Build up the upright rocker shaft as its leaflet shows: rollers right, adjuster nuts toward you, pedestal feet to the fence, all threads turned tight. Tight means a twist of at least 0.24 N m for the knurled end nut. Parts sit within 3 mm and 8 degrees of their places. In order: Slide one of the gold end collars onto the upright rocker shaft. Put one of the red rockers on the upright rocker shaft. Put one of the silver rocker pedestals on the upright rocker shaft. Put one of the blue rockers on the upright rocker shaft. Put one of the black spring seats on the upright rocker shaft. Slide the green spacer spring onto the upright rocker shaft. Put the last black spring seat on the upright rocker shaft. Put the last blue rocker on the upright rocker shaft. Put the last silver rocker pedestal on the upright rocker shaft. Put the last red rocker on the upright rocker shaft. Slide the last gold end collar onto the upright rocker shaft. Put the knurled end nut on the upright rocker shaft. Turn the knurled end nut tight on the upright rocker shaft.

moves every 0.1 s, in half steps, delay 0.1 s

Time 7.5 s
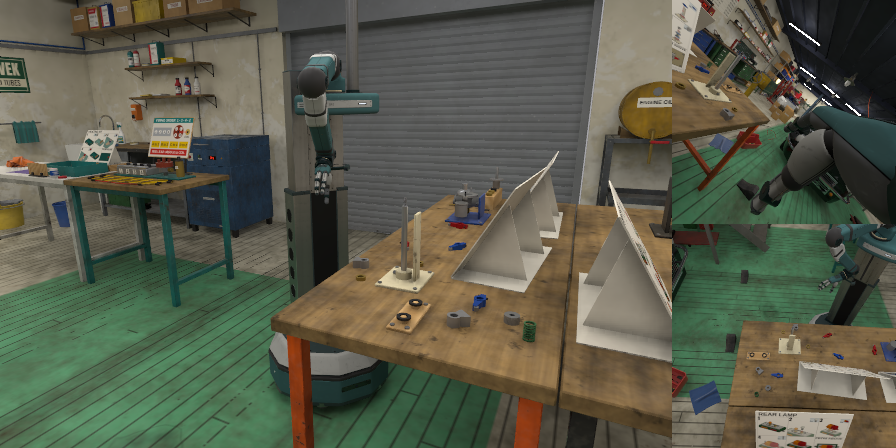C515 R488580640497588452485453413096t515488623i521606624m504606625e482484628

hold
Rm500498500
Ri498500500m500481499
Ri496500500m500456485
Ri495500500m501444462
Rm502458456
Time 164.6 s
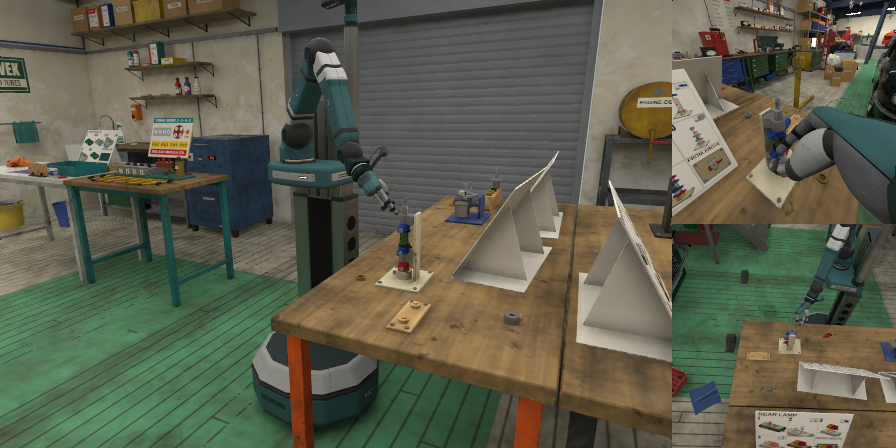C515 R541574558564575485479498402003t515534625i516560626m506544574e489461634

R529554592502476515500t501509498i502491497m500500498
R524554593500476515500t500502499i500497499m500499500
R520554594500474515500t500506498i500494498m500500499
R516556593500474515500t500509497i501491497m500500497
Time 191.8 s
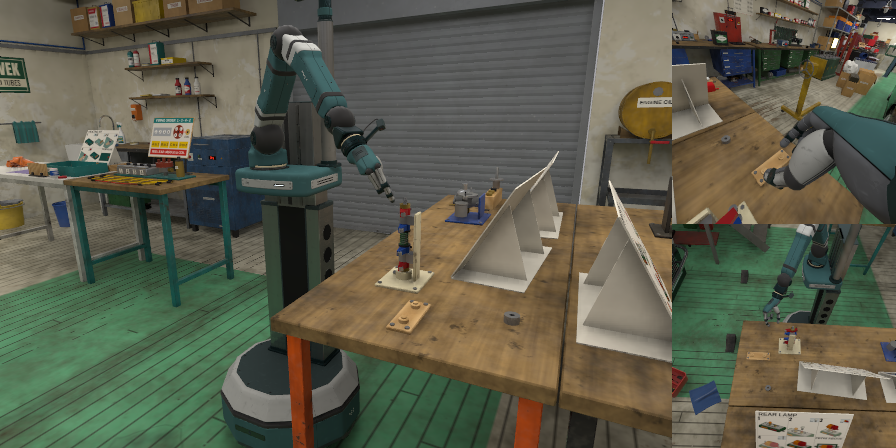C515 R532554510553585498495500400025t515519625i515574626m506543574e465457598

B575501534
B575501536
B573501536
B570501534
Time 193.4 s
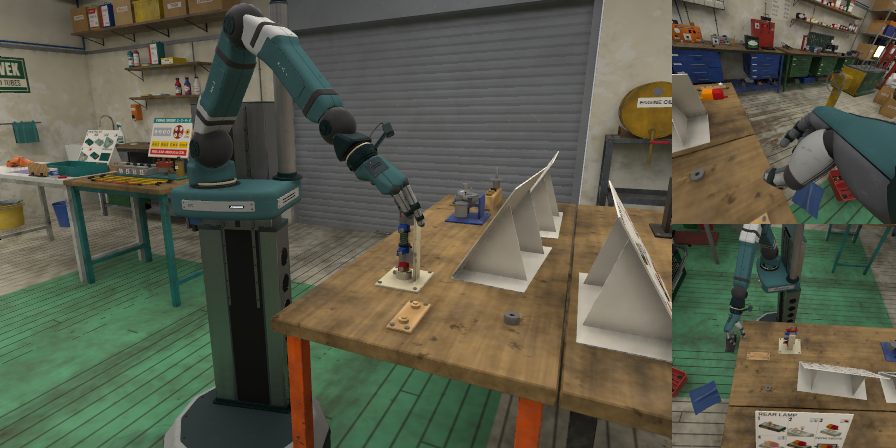C515 R538554459551585511521500402025t515519625i515574626m506543574e450457528

hold
hold
hold
R520524503500498500500t500498500i500502500
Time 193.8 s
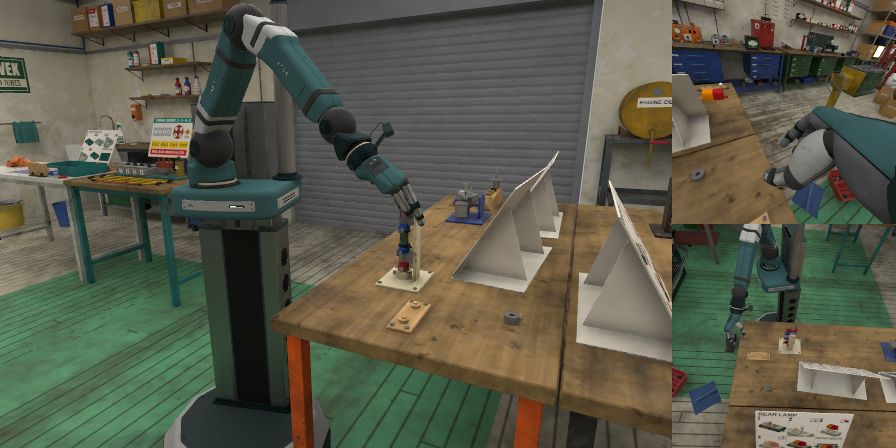C515 R538554460551585511521500402025t515519625i515574626m506543574e450457529

R542548504500494500500
R563570505500492500500
R572578510500490500500
R573582512500490500500
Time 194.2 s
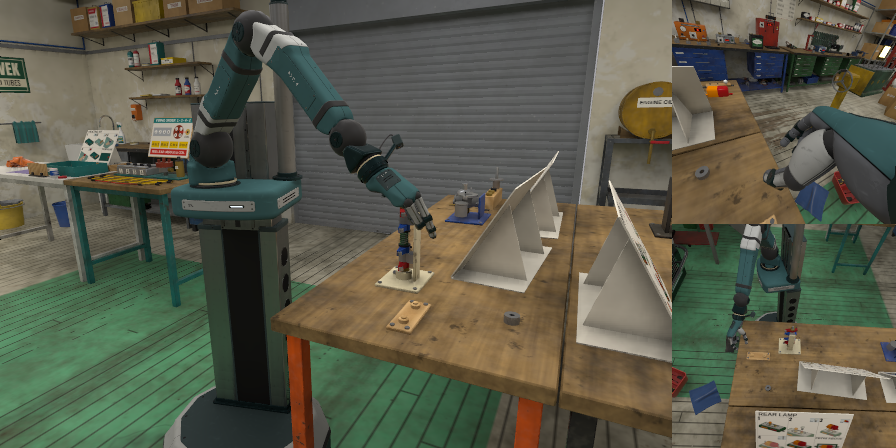C515 R545562460551585513524500403027t515518625i515576626m506543574e457462525

R575582515500490498500
R574582516499492498500
R574580518499490498500
R574582518500490500500
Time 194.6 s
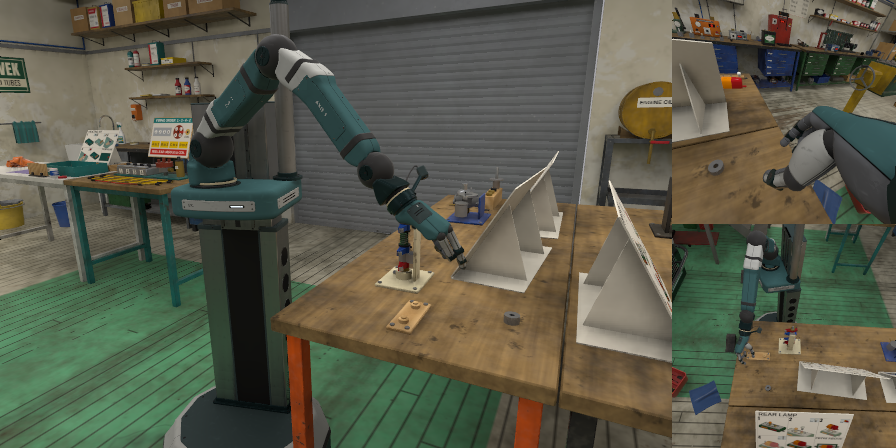C515 R560579463550585517531501405027t515518625i515576626m506543574e470477520

R575582521500490500500
R573580522499492498500
R568574523499492498500
R557560520500494498500
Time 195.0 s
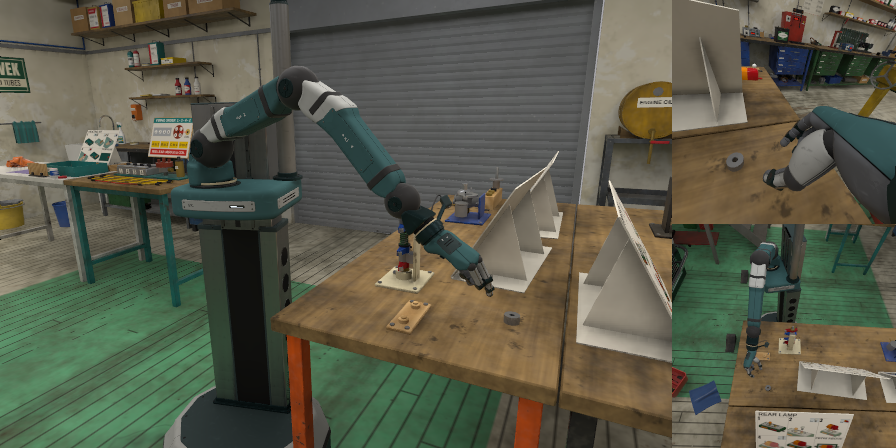C515 R574594467548585520537501407027t515518625i515576626m506543574e481494518

R541544516500496498500
R524526510499496498500
R513514505
hold
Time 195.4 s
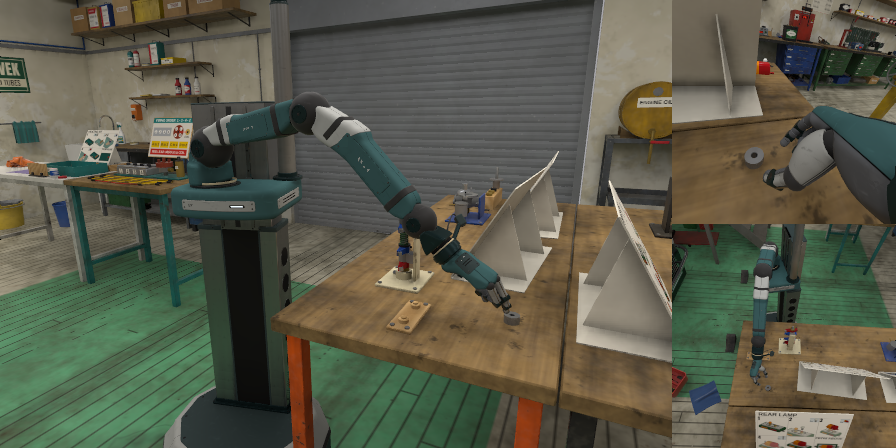C515 R585606471548585522541500409027t515518625i515576626m506543574e486506519

hold
hold
hold
hold
R523512506500498500500
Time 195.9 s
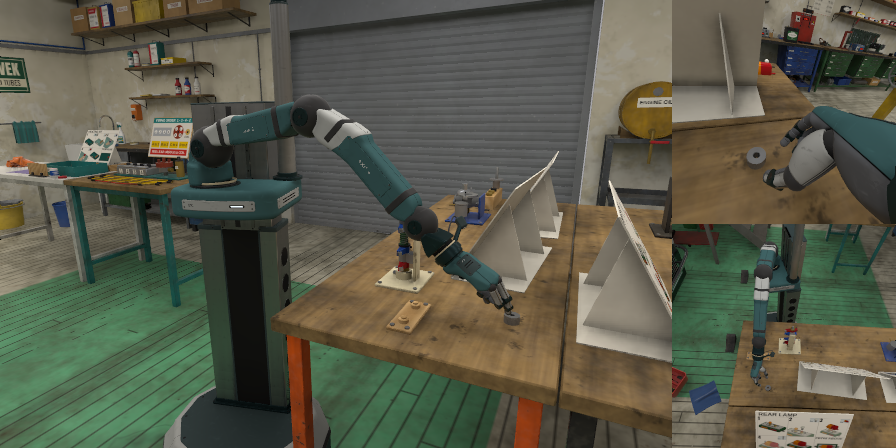C515 R585606471548585522541500409027t515518625i515576626m506543574e487507519

R546526514500496500500
R548538516500494500500
R532536510
R517526504
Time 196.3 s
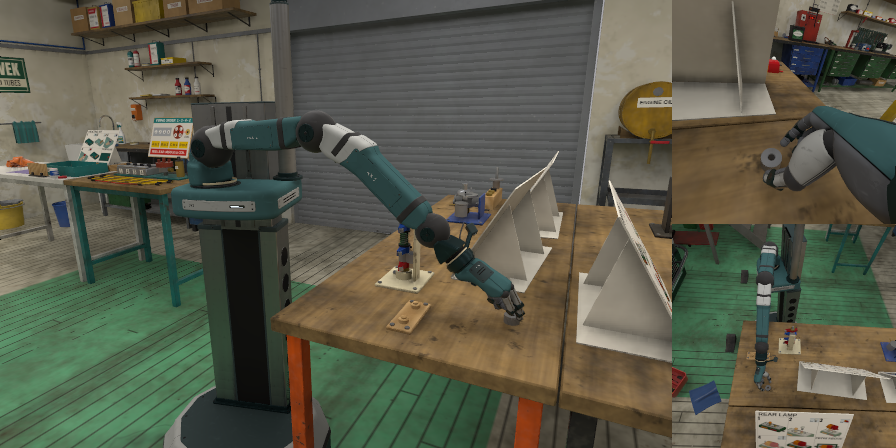C515 R593612473547585523544500410027t515518625i515576626m506543574e489516520

R508518502
R504508501500500500500
hold
hold
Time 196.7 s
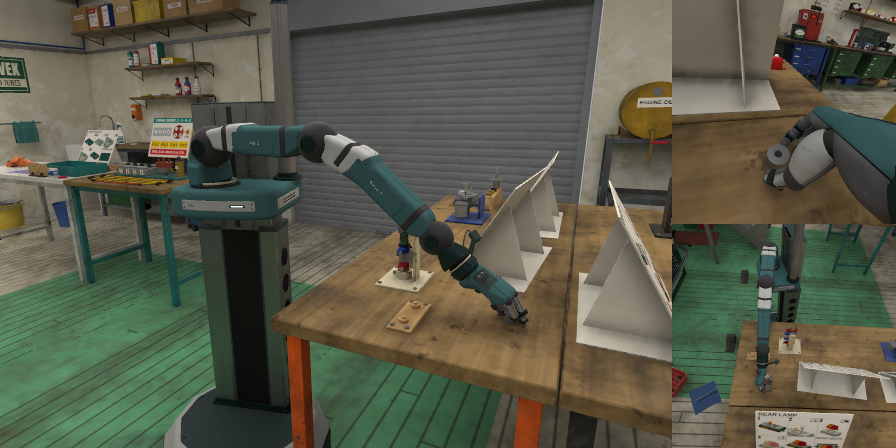C515 R595615474547585524545500410027t515518625i515576626m506543574e490523521

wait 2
Rt500506500i500494500
R498498500
Rt500506500i500494500
Rt500505500i500494500
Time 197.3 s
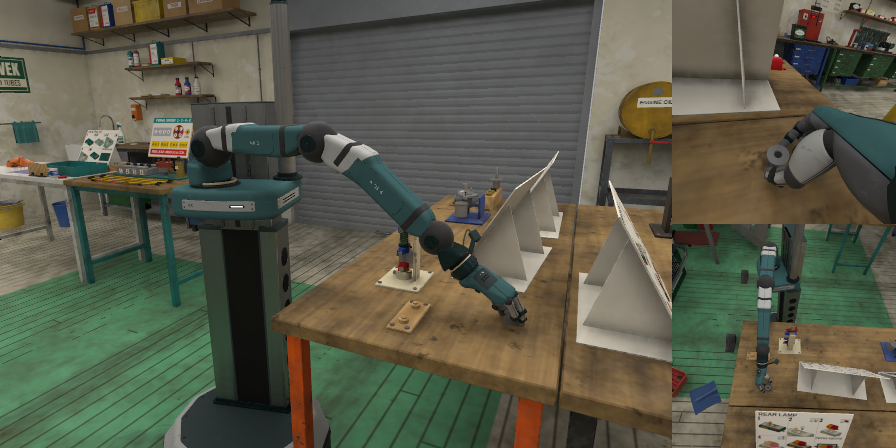C515 R595615474547585524545500410020t515522625i515572626m506543574e490523521

Rt500505500i500494500
Rt500500499i500494500
Rt500505499i500494499
R500500500t501513497i502487496m500500497
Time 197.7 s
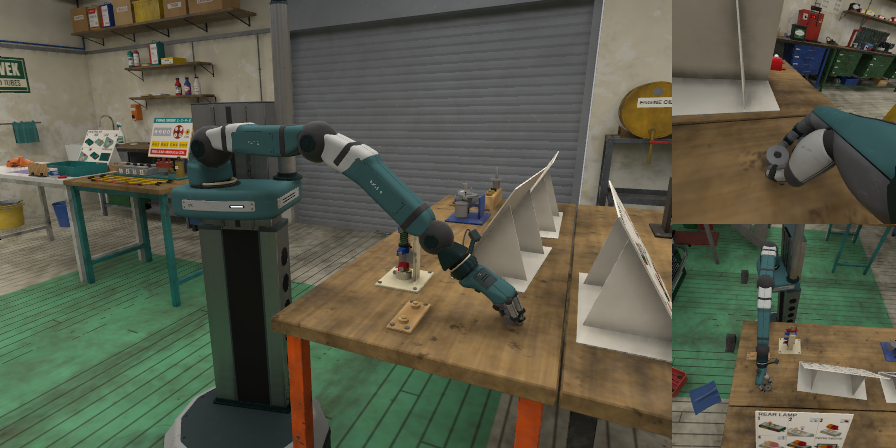C515 R595615474547585524545500410017t515524625i515568626m506543574e490522521

Rt502522494i503481493
Rt502522493i503480493m501500497
R500498500t502523493m501500497
Rm500500497
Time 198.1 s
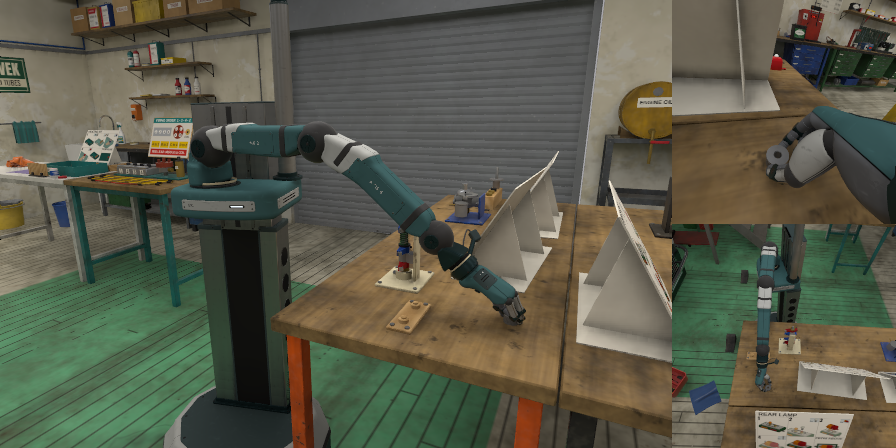C515 R595615474547585524545500410014t515526624i516567625m506543571e490523521

Ri502480493m500500497
Rm500500497
hold
Rm500500497
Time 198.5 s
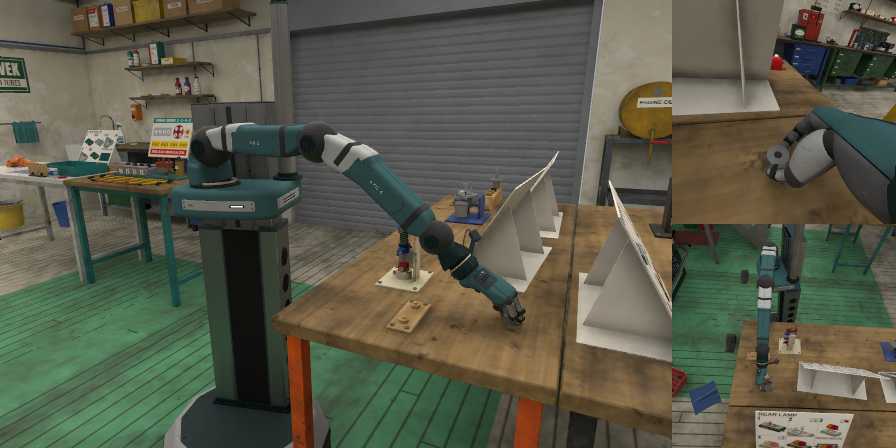C515 R595615474547585524545500410014t515526624i515567625m507544567e490523521

hold
Rm500500497
R500486500
R500460500
R494432509m500501499
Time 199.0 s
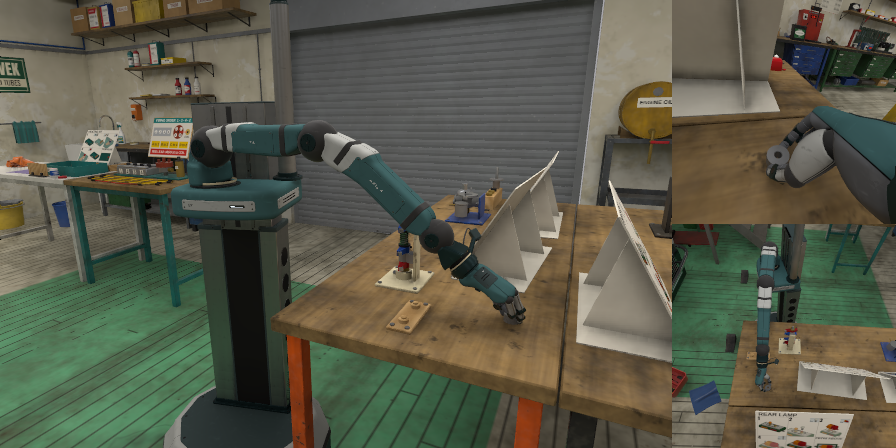C515 R595613474547585524545500410014t515526624i515567625m507544564e490522521

R482414522500498500500
R467410541
R451420558500496500500
R441430570500494502500
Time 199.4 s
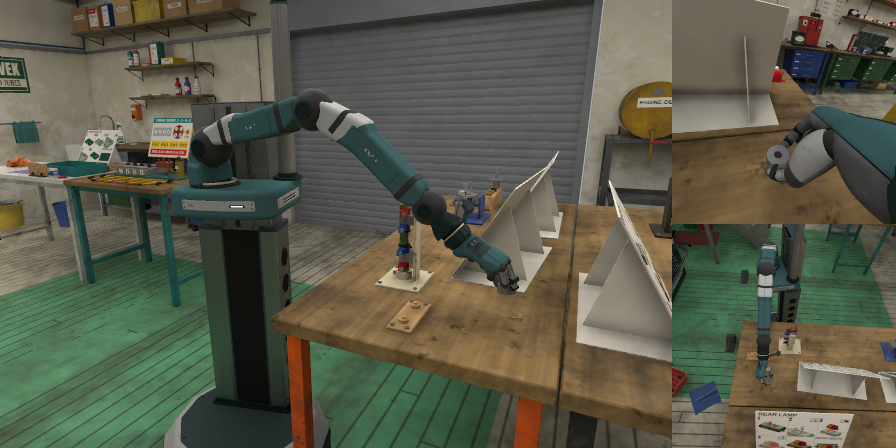C515 R591599478548585524545500411015t515526624i515567625m507544563e488504523

R438434575501494502500
R436436575501494502500
R435436572501494502500
R433436572500494502500
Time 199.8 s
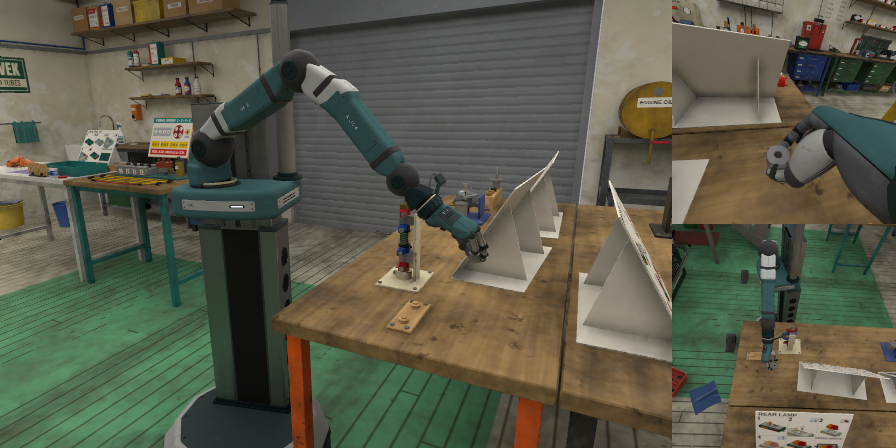C515 R579585491547585526548500412015t515526624i515567625m507545563e480482530

R432438574500494500500
R432440574501492502500
R432440574501492502500
R432444576501492502500
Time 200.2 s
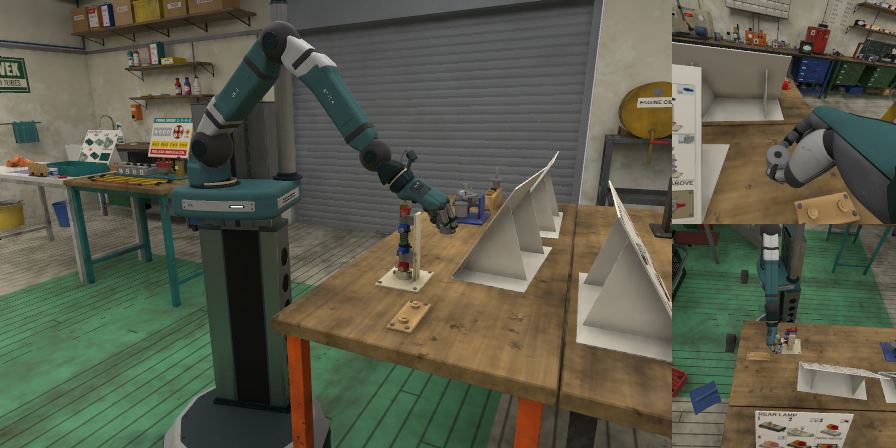C515 R563571507545585528553500415015t515526624i515567625m507545563e468465538

R431446578502492500500
R431448578500490500500
R429450577500490502500
R435456568501490502500
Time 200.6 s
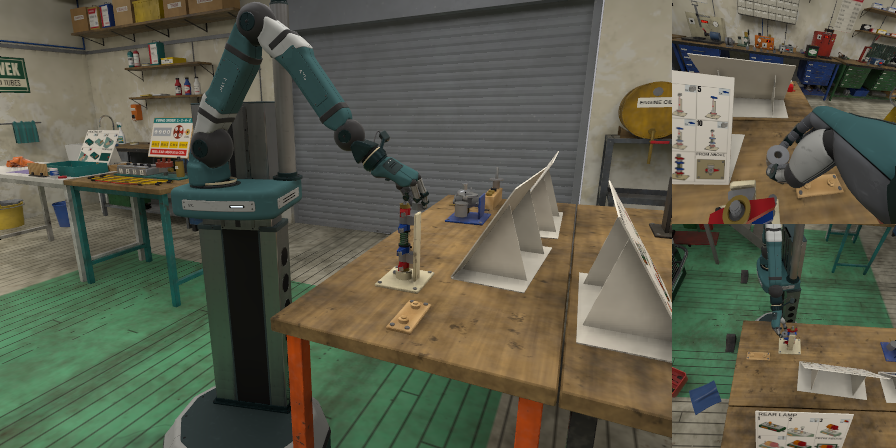C515 R549560522544585530557499418015t515526624i515567625m507545563e454453547

R449466555
R466478537502494500500
R482488524
R493494513
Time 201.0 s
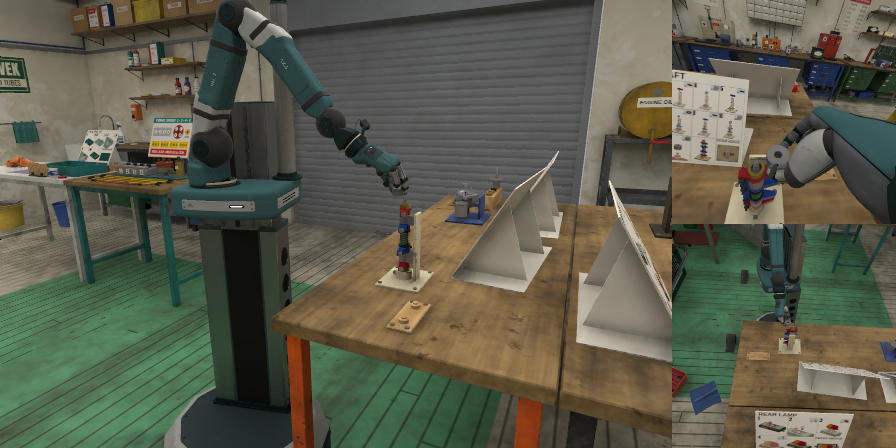C515 R539553531543585532561500421015t515526624i515567625m507545563e441446553

R497498505
R500498502
hold
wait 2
R516504512500496500500
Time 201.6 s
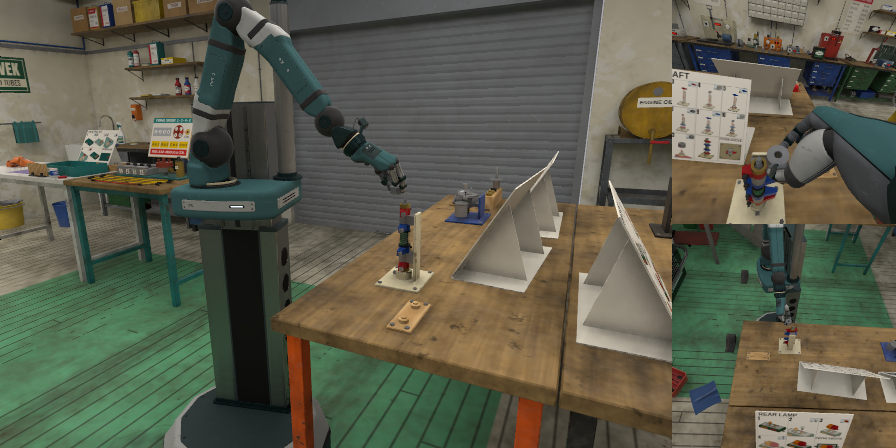C515 R538553532542585533561500421015t515526624i515567625m507545563e439446554

R529508524500492500500
R532514527500492500500
R524516520500494500500
R512516511
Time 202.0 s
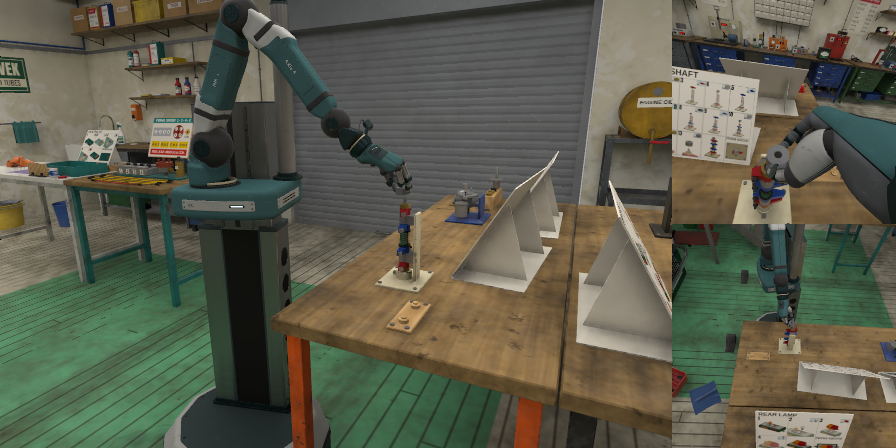C515 R543555536541585534564500423015t515526624i515567625m507545563e443447554

R505514505
R501514502
R500512500
R498510500
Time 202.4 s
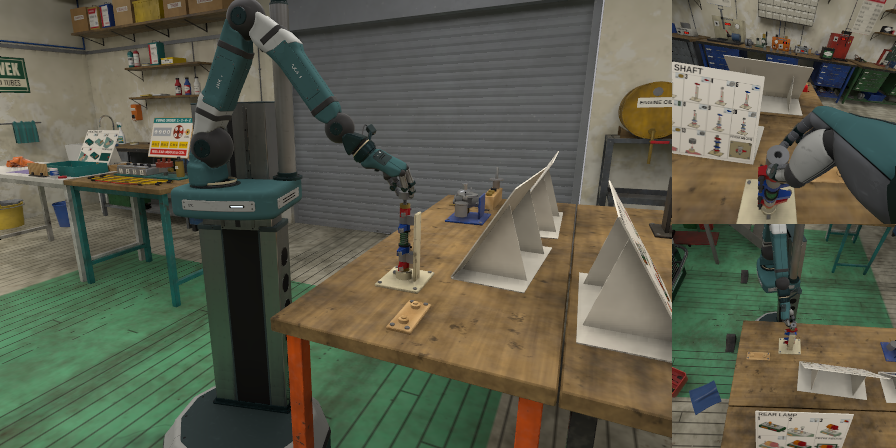C515 R545558537540585535565500424015t515526624i515567625m507545563e447448553

R498510500
hold
hold
hold
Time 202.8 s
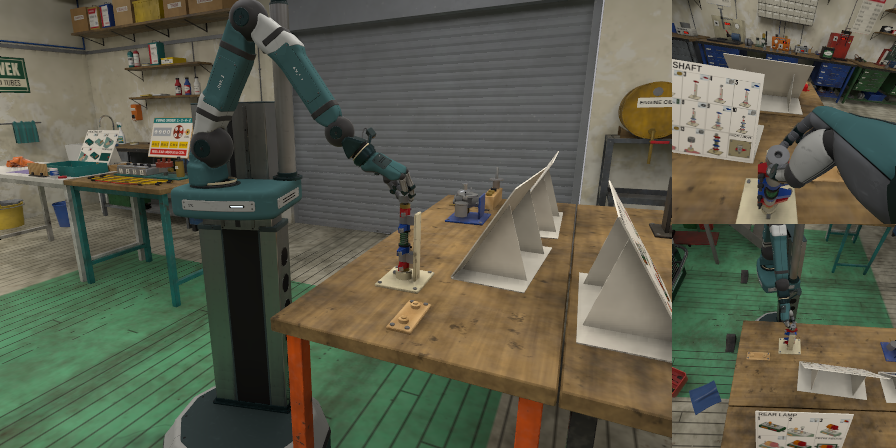C515 R545560537540585535565500424015t515526624i515567625m507545563e448449553

R500502500
R500504500
hold
Rt502521494i504479493
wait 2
R500504502t500511497i501489497
R500506502t499500500i499500500
Rt500498500i499502500
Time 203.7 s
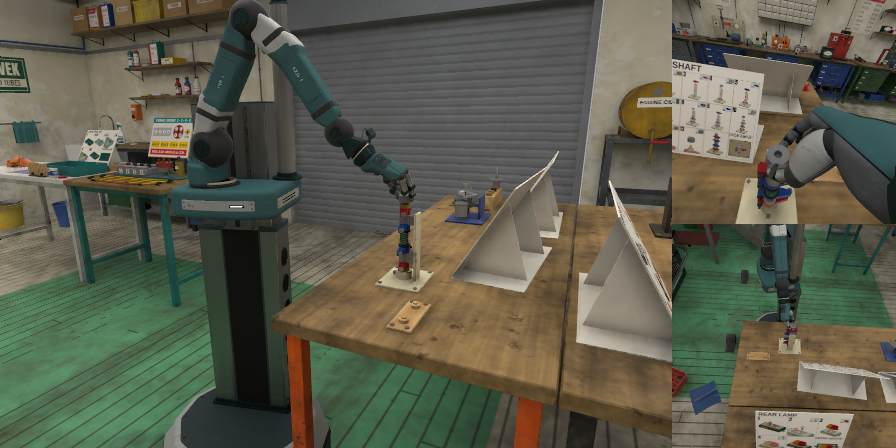C515 R545560537540585535565500424015t515526624i516568625m507545563e448449553

R501504502498498501500t500496500i500503500
R501500502490488506500i500502500
R503496503478476513500
R505494503471466517500
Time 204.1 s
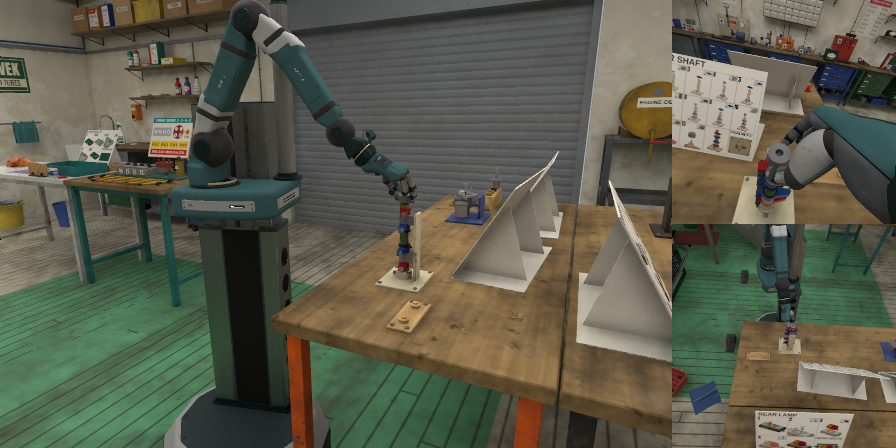C515 R545561537536587532569498428021t515522624i515571625m507545563e449449553

R505494503466458520500
R505496505464454522500
R505496505464452522500m500499504
R504498507466452520500i500501500m500498507
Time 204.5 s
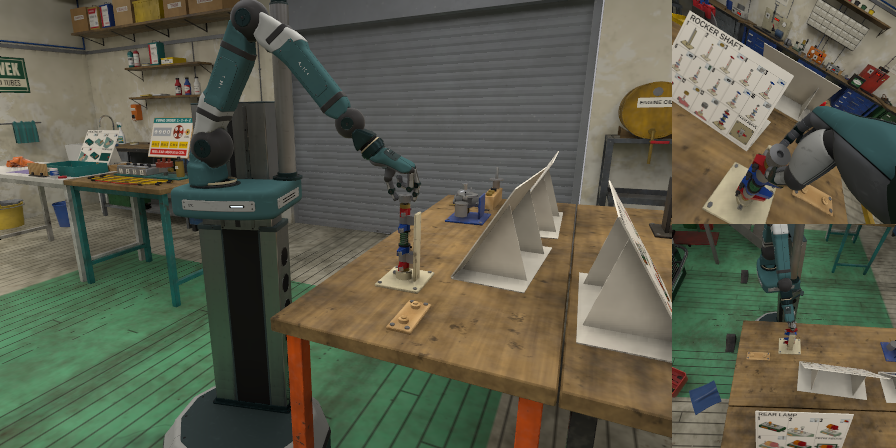C515 R545560538515597517588495452021t515522624i515571625m507544563e449449553

R504498507470456519500m500498507
R503498513480468514500m500500506
R503498519488478507500m500501505
R501500519495488503500
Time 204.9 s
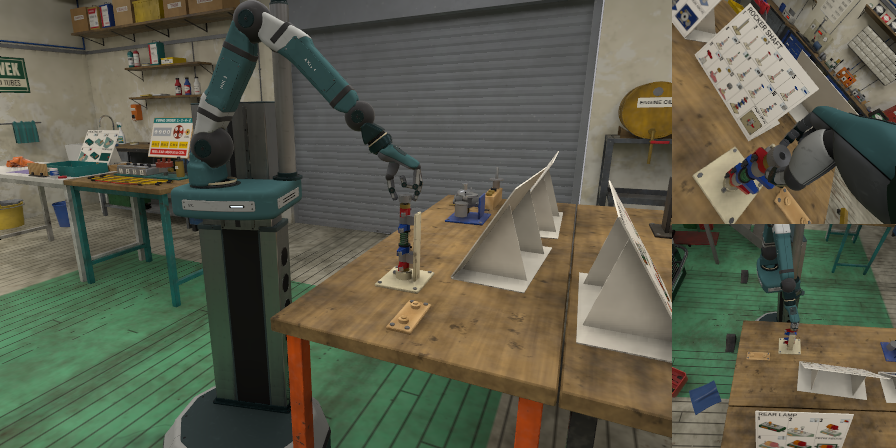C515 R545560539501600501598500478021t515522624i515572625m507543571e450450554

R500500515
R500500508
hold
hold
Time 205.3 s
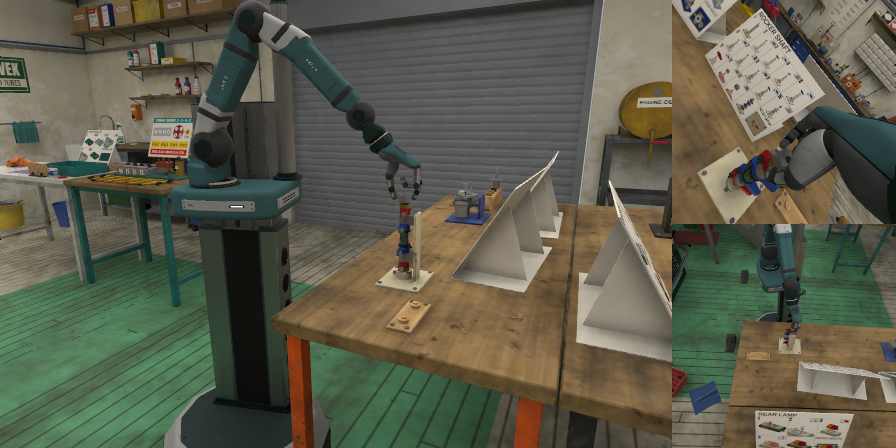C515 R545560541500600500598500482021t515522624i515572625m507543574e450450555

hold
R482500506
R467500508
R477498502
R499500489
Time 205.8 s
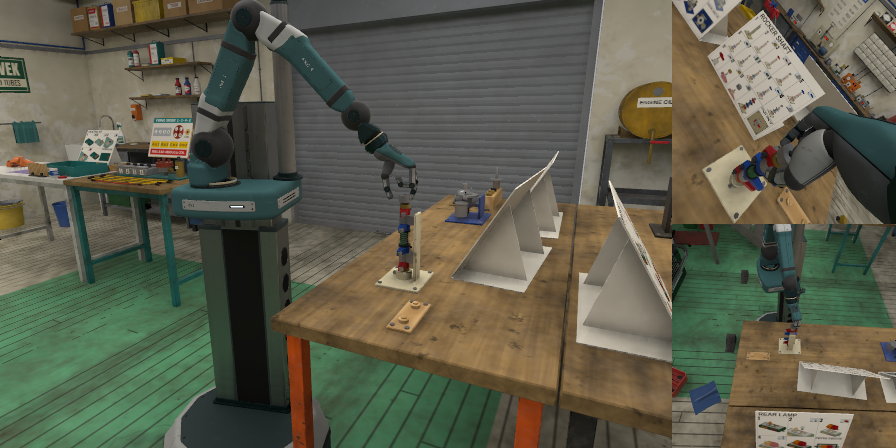C515 R542560542500600500598500482024t515522624i515578626m507543574e448449555

R505500479500504502500i500493499
R502500474500506500500i500493499
R494500474500506500500i499493499
R485500476500506500500i499491499
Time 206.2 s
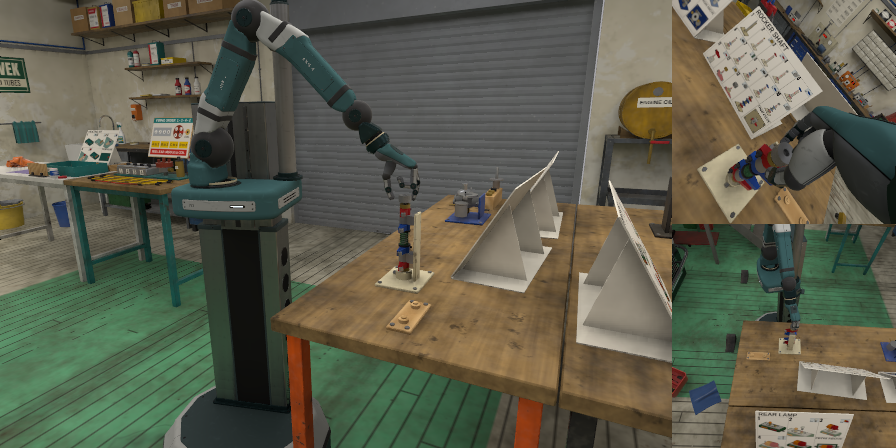C515 R543560539500600500598500480024t515522624i516577626m507543574e449449555

R478500480i500490499
R482500483500504500500i501488498
R520502484i501487498
R560502484i502486498
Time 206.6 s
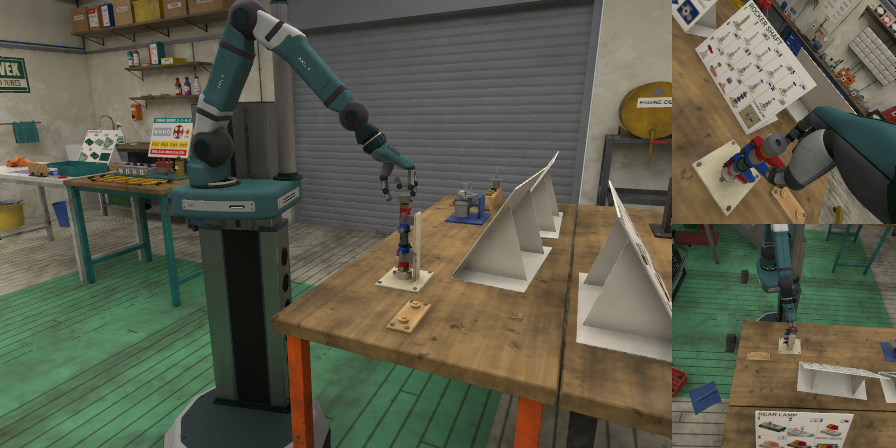C515 R541560535501600500597499477023t515522624i514576625m507543574e447449554

R551502494500498502500
R515500508i500502501
R495498519500496498500t503506500i500506501
R496500524500496498500t504507500i499507501
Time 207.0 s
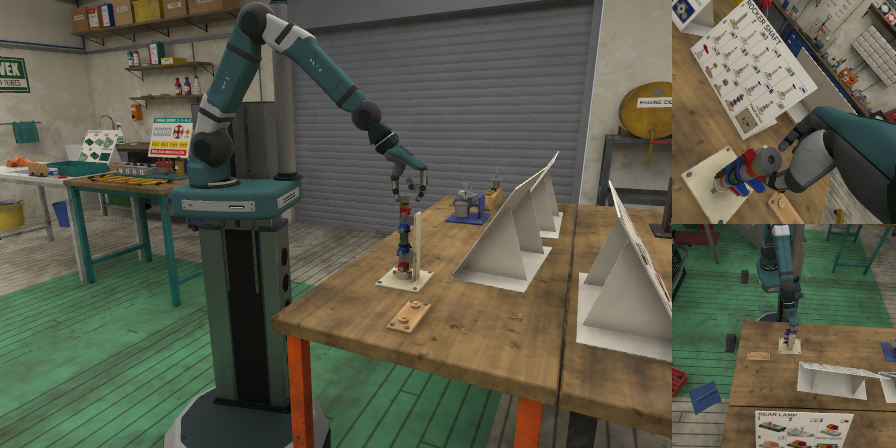C515 R548560535499600500598501478023t511517624i515567625m507543574e453451553

R504500524500496500500t506507500
R511500521500496500500
R516500516t507510499i500501500
R515500514500498498500t505511499
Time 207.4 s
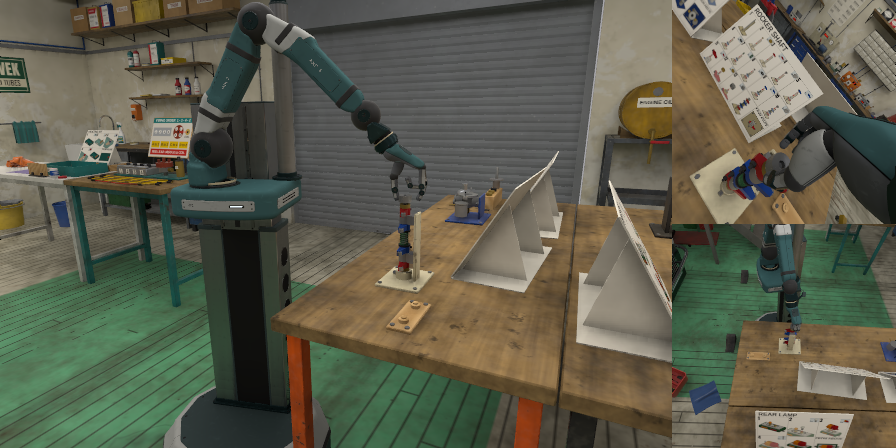C515 R549560539499600500598501481027t515516625i515572625m507543574e453451554

R476500515t502512499
R439498514t500511499
R447498505t498504499
R485500492t497496500
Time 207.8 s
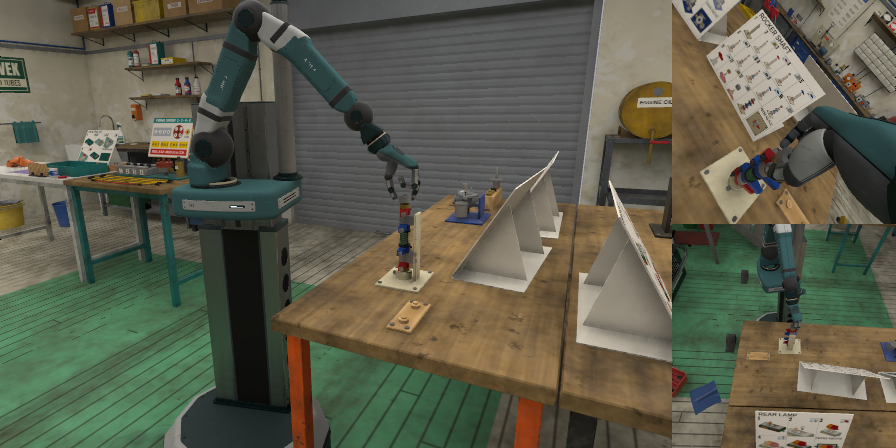C515 R542560542501600500598499482017t518527624i515576626m507543574e449449555

R507504481500504502500t497494501i500493500
R502502474i500493500
R492500473500506502500i500494499
R485500476500506502500i499492499
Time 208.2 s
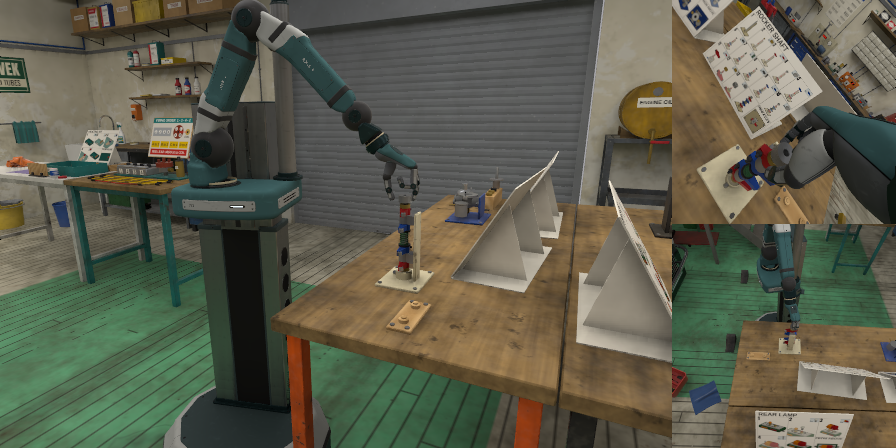C515 R543560539501600500598499480024t515522625i516577626m507543574e449449555

R480502481502506500500i500490499
R484502484500504500500i500488499
R520502484i501487498
R560502484i502486498
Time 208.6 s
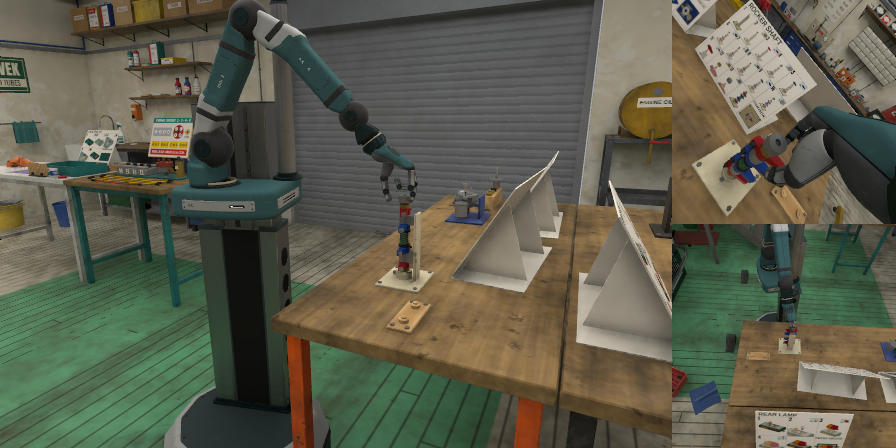C515 R541560535501600500597499477023t515521625i514576626m507543574e448449554

R551502494
R515500508500498500500i500502501
R495498519500496498500t503506499i500506501
R496500524500496500500t504507499i499507501
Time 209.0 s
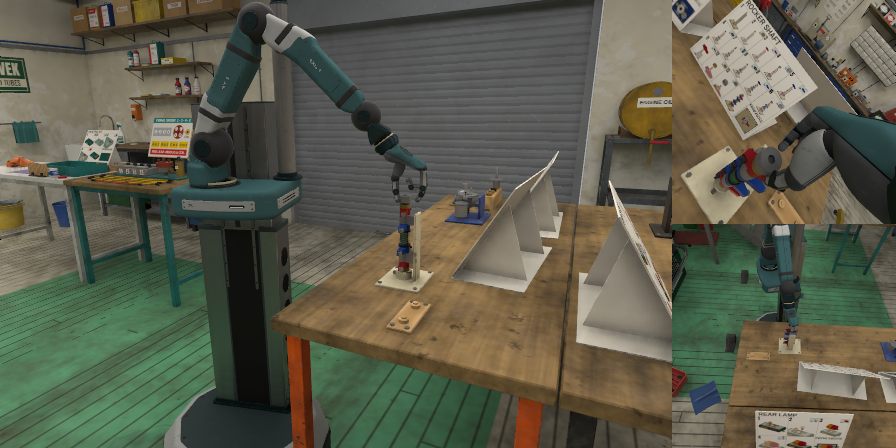C515 R548560535500600500598500478023t511517625i516567625m507543574e453451552

R504500524500496500500t506506499
R511500521500496500500t506508499
R518498519500496500500t506509499
R515500514t504511499
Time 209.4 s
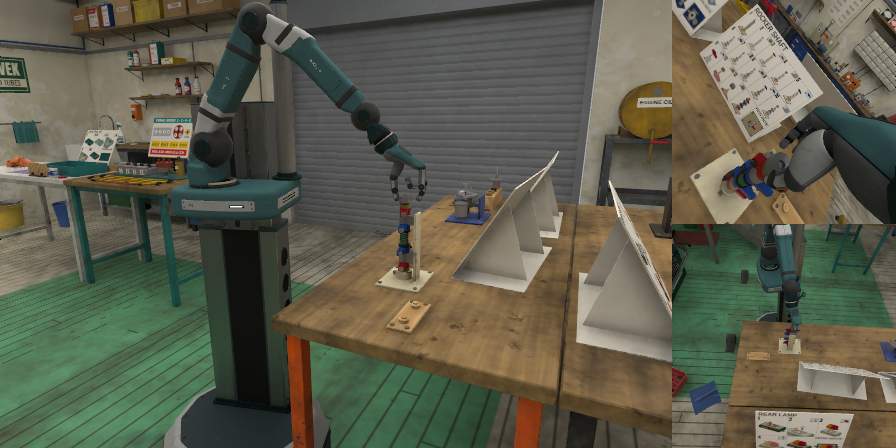C515 R548560539500600500598500481027t514516625i515572625m507543574e453451554

R478500513
R439500514500500498500t500511498
R447498507t499505499
R485498494500502500500t498497500
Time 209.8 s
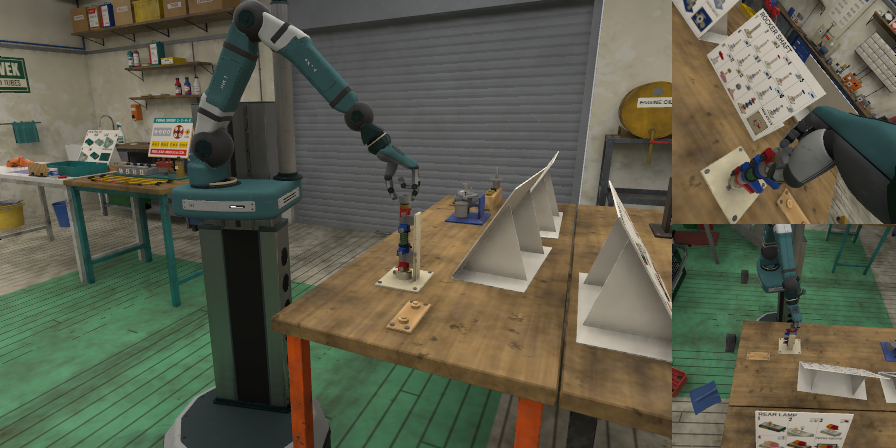C515 R542560542500600500598500482018t518527623i515576626m507543574e450450555

R507502481500504502500t497494501i500493499
R502502474i500492499
R492500473500506500500
R486500474500506500500i500492499
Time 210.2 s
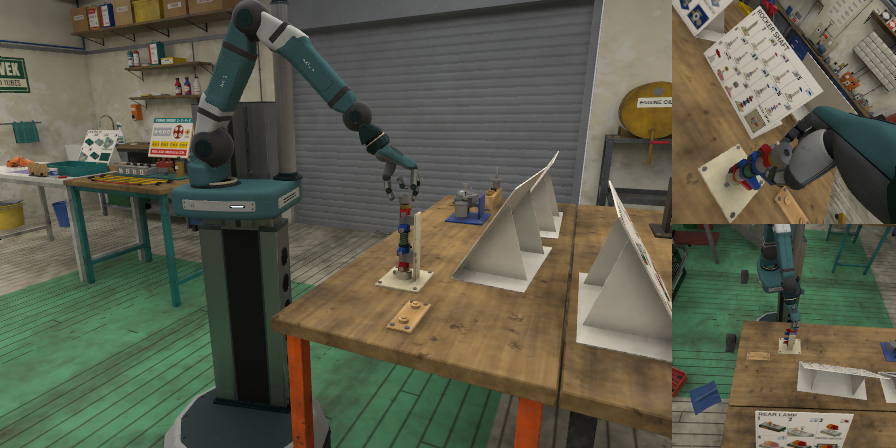C515 R543560539500600500598500481023t515522624i515577626m507543574e449449555

R481500479500506500500i500490499
R484500484i500488498
R520502484i501487498
R559502486i502487498
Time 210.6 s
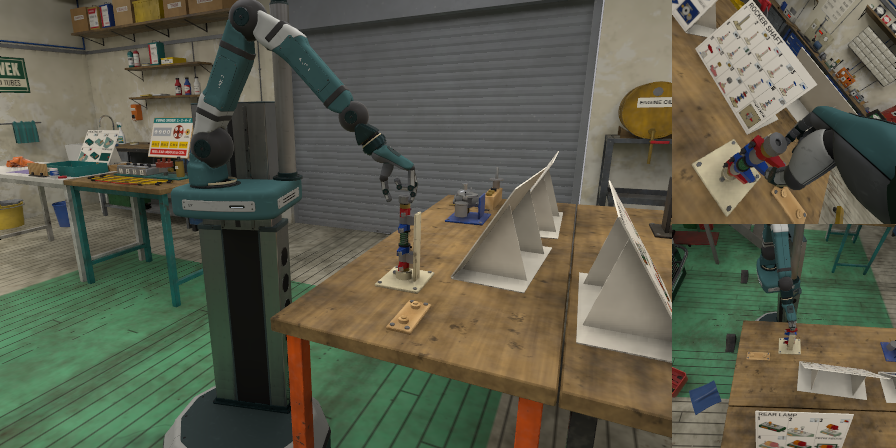C515 R541560535501600500597499477023t515521624i514576625m507543574e448449554

R551502494i502491499
R515500506500498500500i500502501
R495498519500496500500t503506500i500506502
R496500526500496500500t504507500i499507501
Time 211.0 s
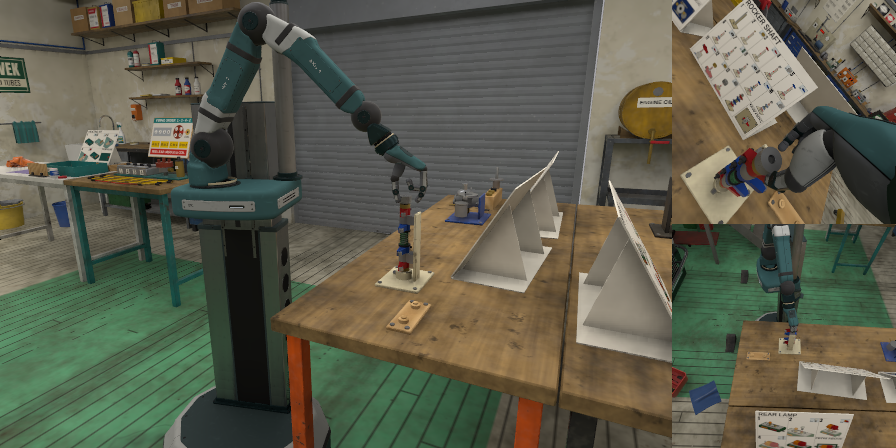C515 R548560535500600500598500478023t511517624i516567625m507543574e453451552

R504500524500496500500t506507500
R511500521500496498500
R518500517t506509499
R515500514500498500500t505511499
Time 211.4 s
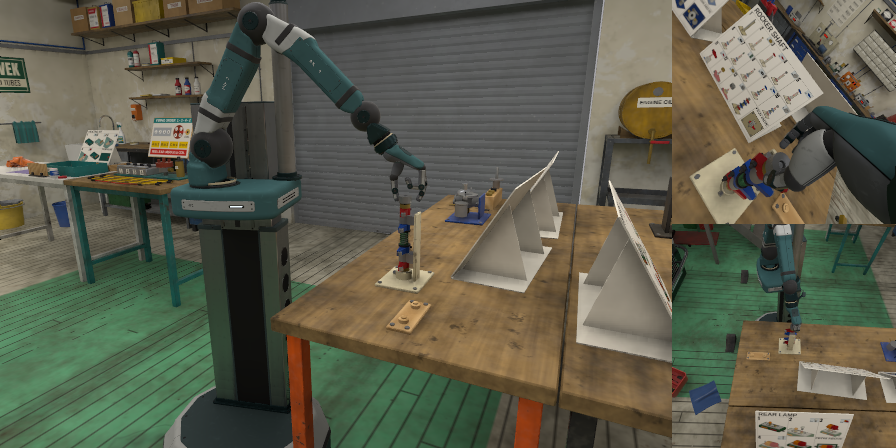C515 R548560539500600500598500481027t515516625i515572625m507543574e453451554

R476500515500498500500
R439500514t500511498
R447500505t498504499
R485500492500502500500t497497500
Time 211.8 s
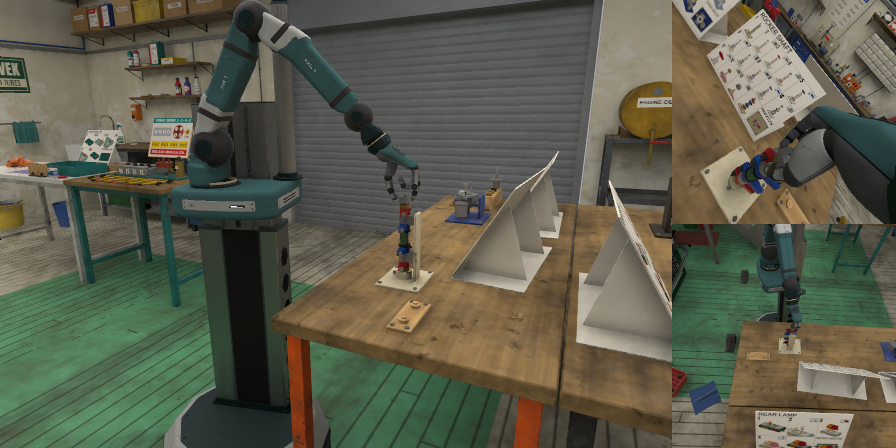C515 R542560542501600500598499482018t519527624i515576626m507543574e450450555

R507502481500504502500t497494501
R502500474500506502500i500493500
R492500473500506500500i500494500
R487500476500506500500i500492499
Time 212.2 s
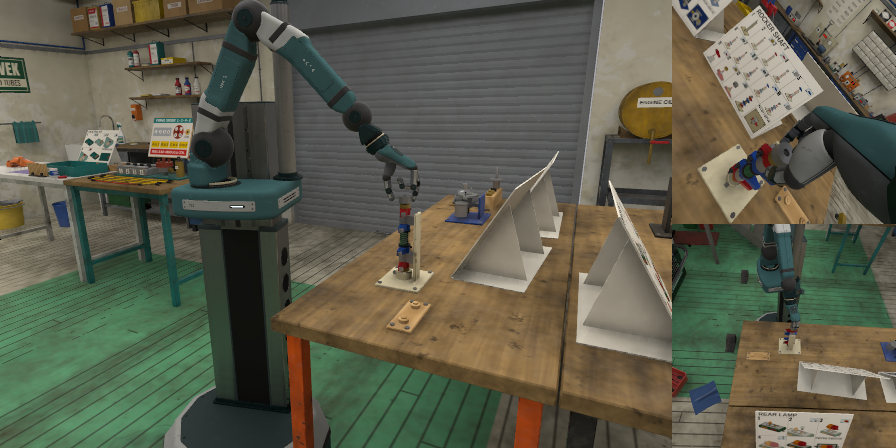C515 R543560539500600500598500480023t516522624i515578626m507543574e449449554

R480502481i500490498
R479502484500504502500i500488498
R500502485i501487498
R524500487i502485498
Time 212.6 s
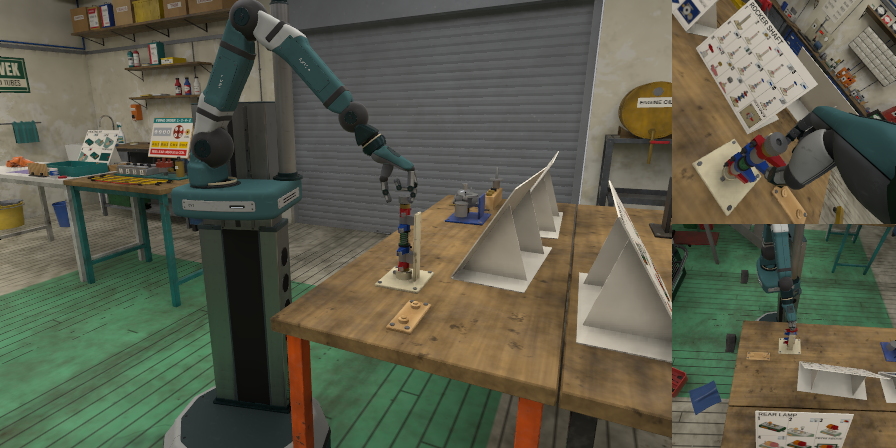C515 R540561535500600500597500477024t515522624i514578625m507543574e448449554

R527502492
R515500498i501494499
Ri500503501
Ri500507502
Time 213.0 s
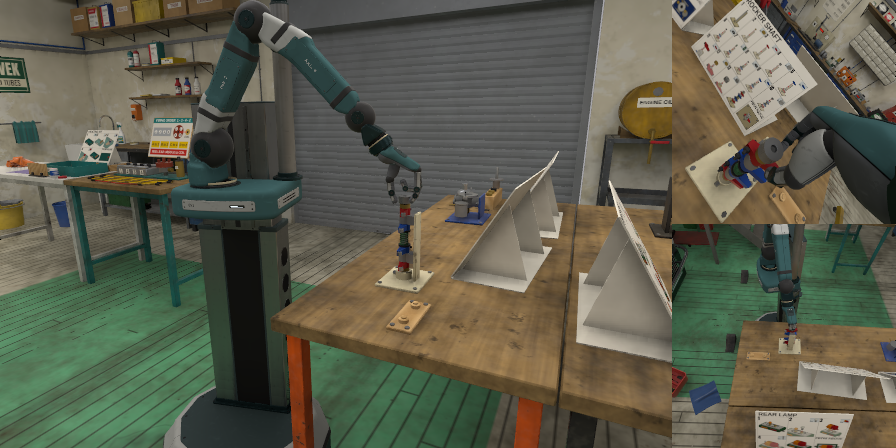C515 R545561534500600500597500477018t515522624i516565624m507543574e451450553

R502500499i500507501
R519500497
R534498496
R524500504
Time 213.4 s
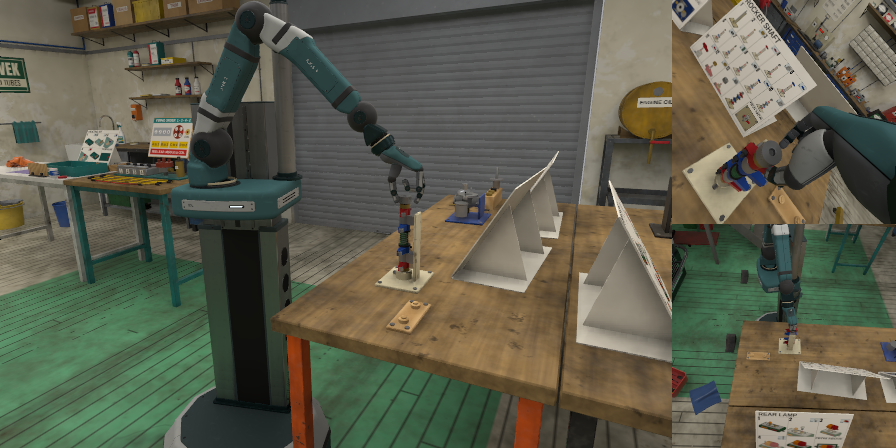C515 R547561534500600500597500477022t515521624i516572625m507543574e452451552

R503500513500498500500
R493498519500496498500t503507499i499500500
R496500524500496498500t505507499
R504500524500496500500t506508499
